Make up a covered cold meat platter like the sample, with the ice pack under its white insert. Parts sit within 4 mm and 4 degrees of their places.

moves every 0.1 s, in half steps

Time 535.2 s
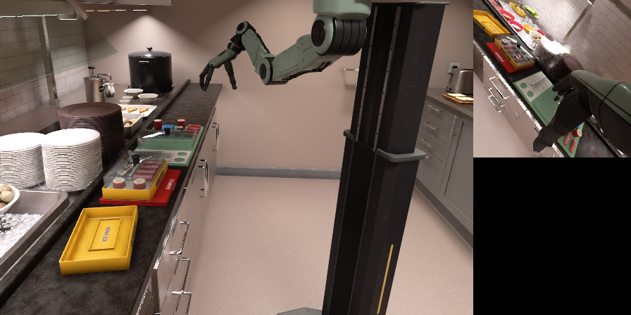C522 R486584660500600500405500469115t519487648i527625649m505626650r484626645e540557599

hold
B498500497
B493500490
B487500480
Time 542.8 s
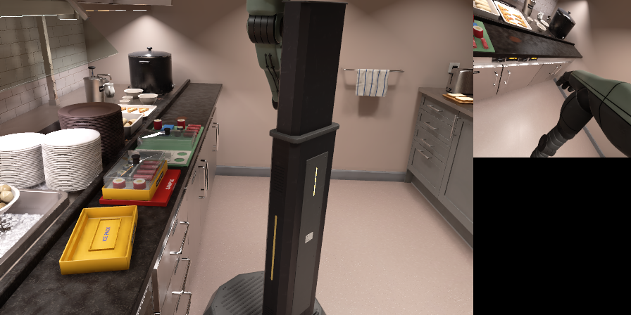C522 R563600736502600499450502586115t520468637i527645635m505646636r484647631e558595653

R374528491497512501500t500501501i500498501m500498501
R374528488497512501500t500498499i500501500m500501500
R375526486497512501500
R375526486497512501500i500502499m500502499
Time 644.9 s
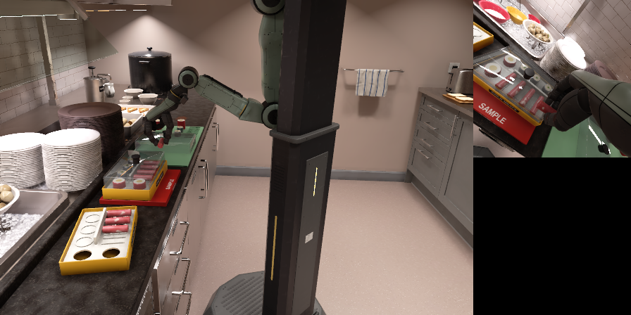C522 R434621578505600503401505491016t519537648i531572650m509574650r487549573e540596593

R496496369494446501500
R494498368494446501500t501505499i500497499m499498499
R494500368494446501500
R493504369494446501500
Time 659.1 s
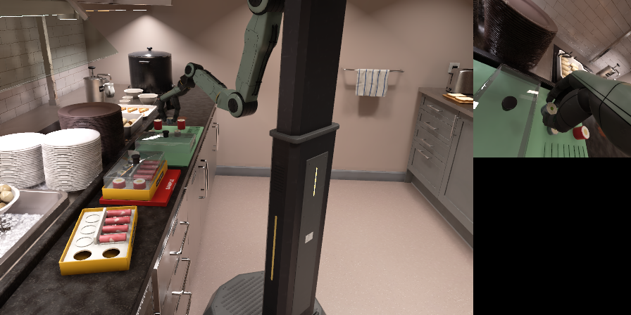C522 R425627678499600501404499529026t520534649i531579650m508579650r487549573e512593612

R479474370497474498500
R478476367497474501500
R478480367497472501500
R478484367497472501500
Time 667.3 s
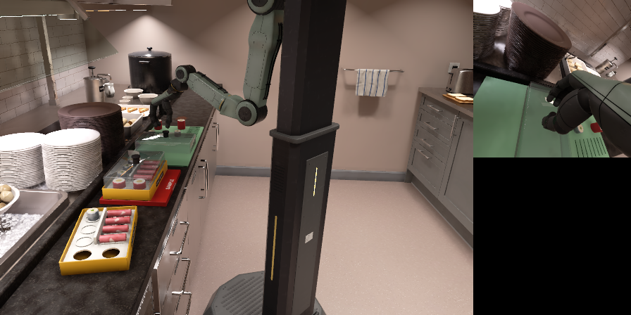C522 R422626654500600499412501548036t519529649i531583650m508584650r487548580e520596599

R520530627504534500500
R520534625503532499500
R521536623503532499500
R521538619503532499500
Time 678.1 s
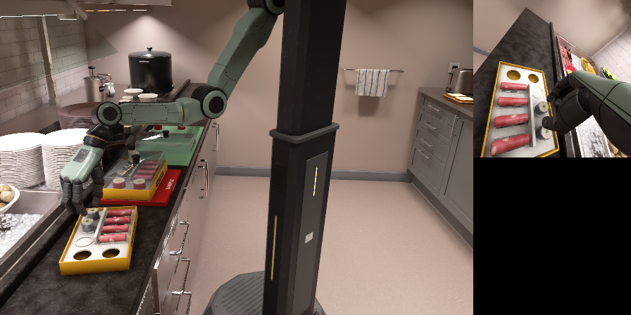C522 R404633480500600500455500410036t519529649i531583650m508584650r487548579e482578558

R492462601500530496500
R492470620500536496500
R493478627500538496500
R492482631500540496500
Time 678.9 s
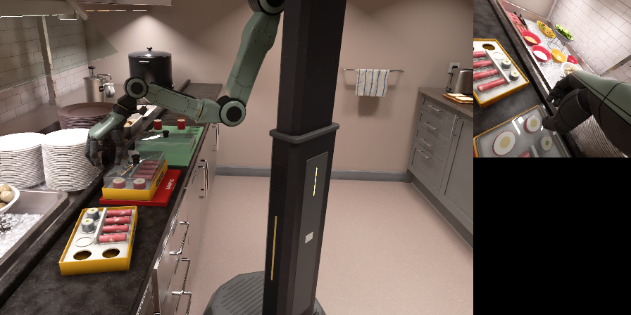C522 R401624536504600496413502451036t519529649i531583650m508584650r487548579e500591581

R495496635499542497500
R497500634501542498500
R499502635501544498500
R501504637500544500500
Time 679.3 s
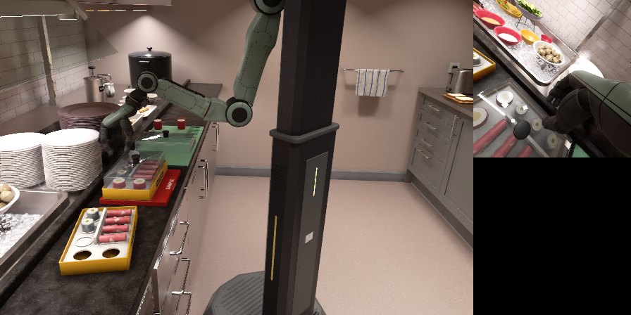C522 R400623565504600493402503481036t519529649i531583650m508584650r487548579e507594589

R501506637500542500500
R502508635500542500500
R501510637501544498500
R499512635503544499500
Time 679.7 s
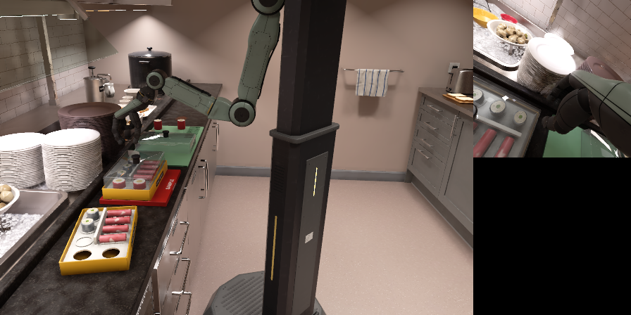C522 R401625595502600491401503514036t519529649i531583650m508584650r487548579e511595593

R499512635502544501500
R500512634502542501500
R499512635502542501500
R499512635501544503500
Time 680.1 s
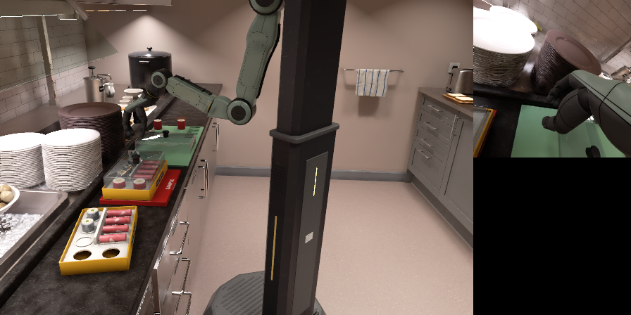C522 R400627624498599490411503545036t519529649i531583650m508584650r487548579e510594597

R497514634501544503500
R497514634502542501500
R496512636502542501500
R496512633502542501500
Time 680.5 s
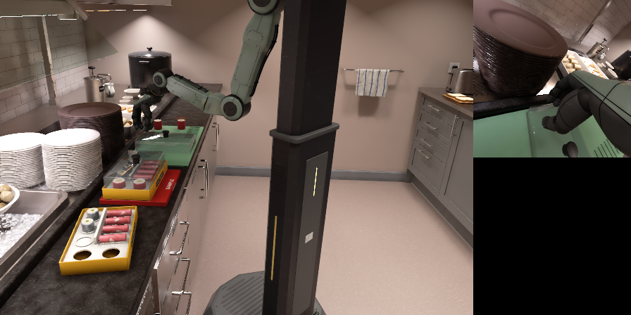C522 R400630654494599490429502571036t519529649i531583650m508584650r487548579e505592604

R496514633501542503500
R496520633501540503500
R497524632503540502500
R499528617503538502500
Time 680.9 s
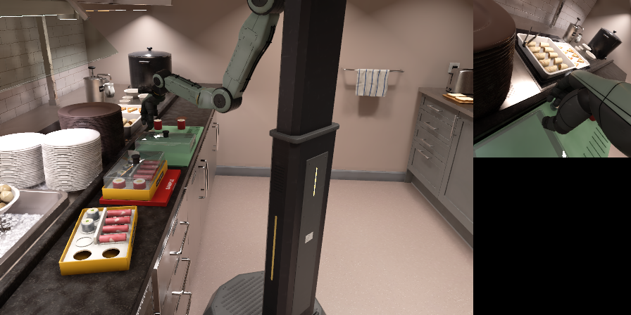C522 R399635683490599492454502589036t519529649i531583650m508584650r487548579e495588614

R499532598502532504500
R500528573503524502500
R500522547503518502500
R500514526503510502500
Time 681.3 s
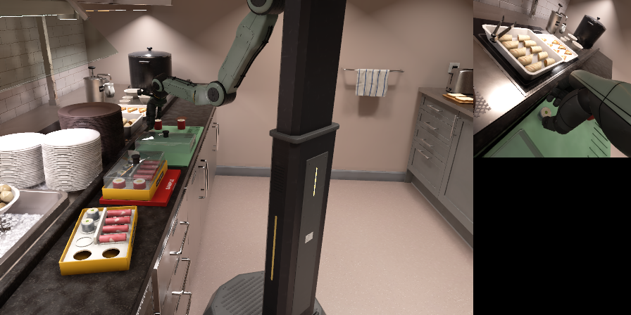C522 R398640697487599495469501595036t519529649i531583650m508584650r487548579e490583621

hold
hold
hold
hold
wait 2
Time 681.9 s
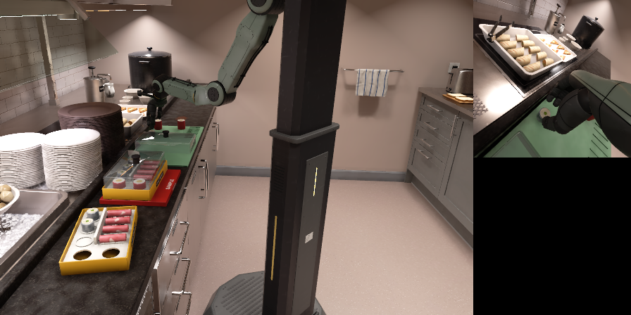C522 R398641697487599496470500595036t519529649i531583650m508584650r487548579e489583622

R498500499
hold
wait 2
R500512500t500499500i500501500m500501500
R500524500
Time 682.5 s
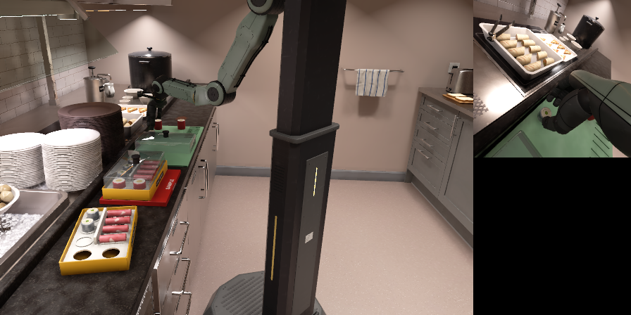C522 R398643697487599496470500595036t519528649i531584650m508584650r487548579e489583622

R498532499
R498532499
R498526499
R500518500
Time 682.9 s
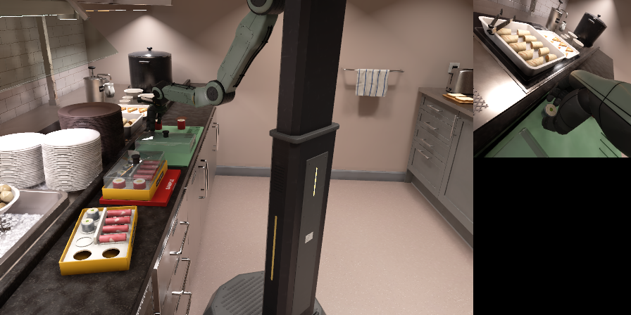C522 R398649697487599496470500595037t519528649i531584650m508584650r487548579e488582622

R500510500
hold
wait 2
Rt501504500i500495500m500496500
Rt501506500i500494500m500495500
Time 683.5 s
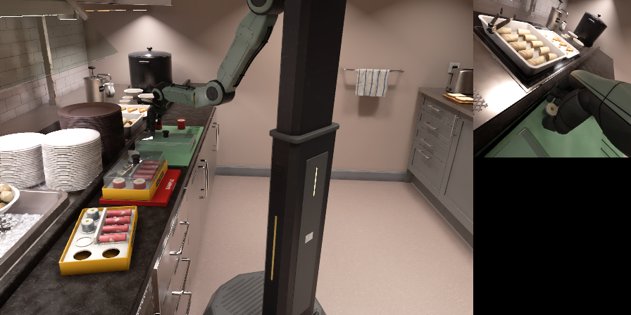C522 R398650697487599496470500595033t519530649i531582650m508582650r487548579e488582622

Ri500494500m500495500
Rt500505500i500494500m500495500
Rt500499500i500494500m500500499
Rt500502499i499498499m500498499
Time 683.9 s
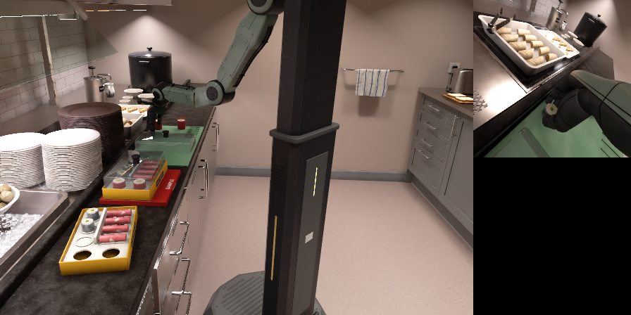C522 R398649697487599496470500595028t519531649i531576651m508580650r487548579e488582622

Rt500506499i499498499m500497499r500501498
Ri499499499r500500497
Rr500500496
Rt500505499r500500497
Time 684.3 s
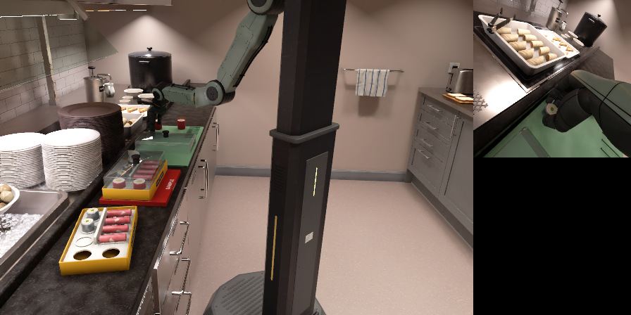C522 R398650697487599496470500595026t519533649i531577650m508579650r487548576e488582622

Rr500501497
hold
hold
R500480500
R500458496
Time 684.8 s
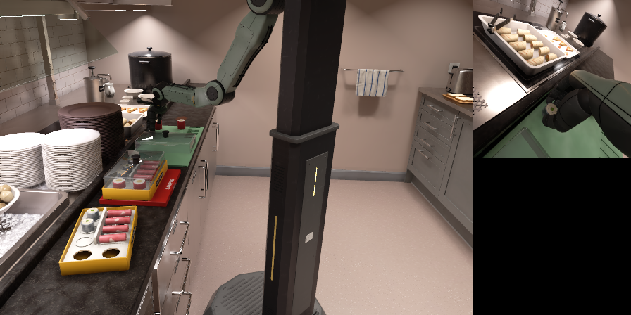C522 R398648697487599496470500595026t519533649i531577650m508580650r487549574e488582622

R501442479500494500500
R502436454500486500500
R501436421498476499500
R501440395498468499500m500497499r500500499
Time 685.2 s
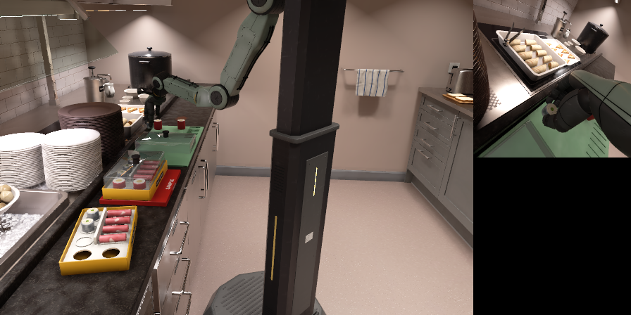C522 R398635687487599495460500592026t519533649i531577650m508580650r487549574e493586617

R501450381498464499500
R500460373498462499500
R500472373498460499500
R500480371498460499500
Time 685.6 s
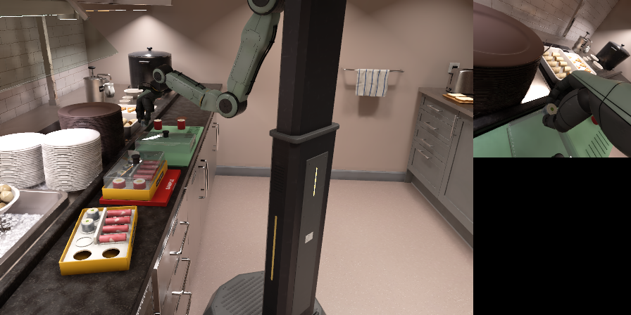C522 R398626663489599492439499579026t519533649i531577650m508579650r487549573e502591607

R501486369498460499500
R501492369498460499500
R499496368496462500500
R499498368496460500500
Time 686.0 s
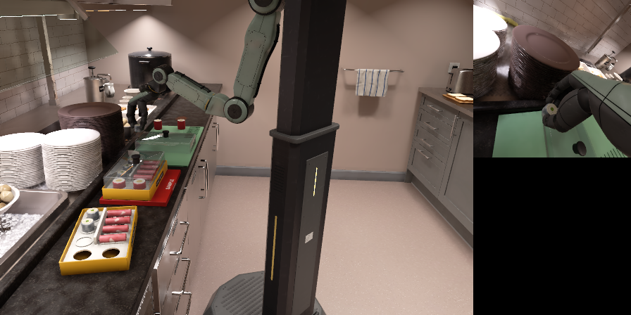C522 R399623631493599489417500555026t519533649i531577650m508579650r487549573e509594599

R501496369498460499500
R501496369498460499500
R501494369497460501500
R502494367496460500500
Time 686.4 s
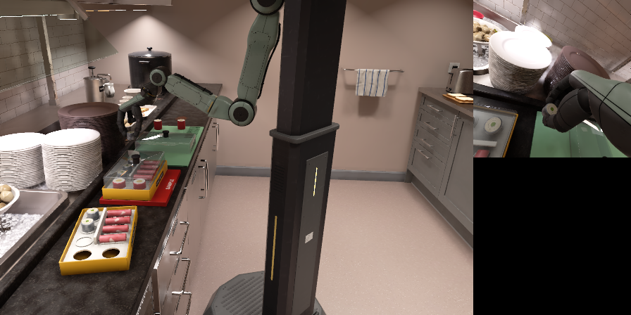C522 R399622602496599488404500528026t519533649i531577650m508579650r487549573e512595594

R503494368496460500500
R502492367497460501500
R502494367498460499500
R502496367498460499500
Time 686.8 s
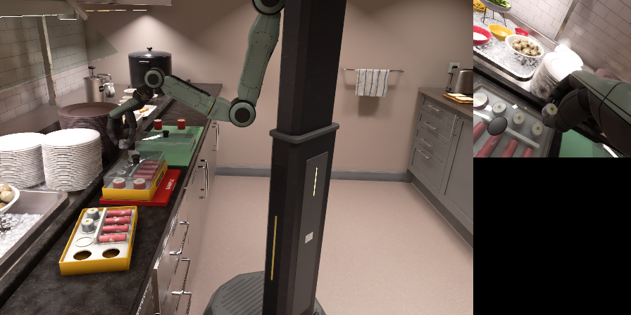C522 R400620573501599487400501498026t519533649i531577650m508579650r487549573e510594591

R503498368497460501500
R504498367497460501500
R504500367498460499500
R503504366496460500500
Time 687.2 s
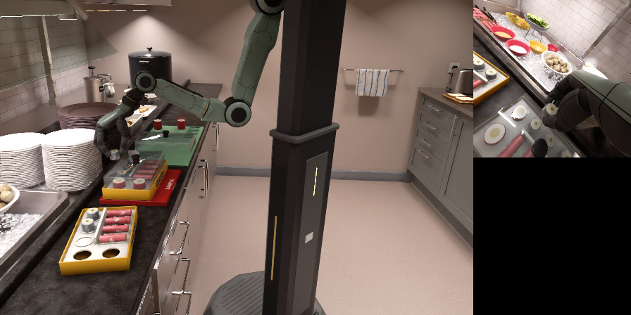C522 R401620544505599488405501468026t519533649i531577650m508579650r487549573e504593585

R503508368496460500500
R506510368497460501500
R504510367497462501500
R506512368498464499500
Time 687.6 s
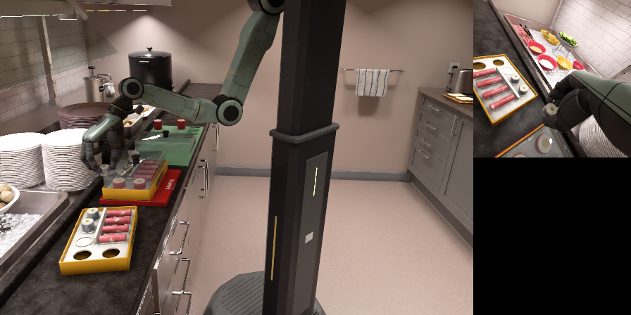C522 R403622515509599489419501442026t519533649i531577650m508579650r487549573e495589577

R507514366497462501500
R509514367497462501500
R507512370497464501500
R507512373497466501500
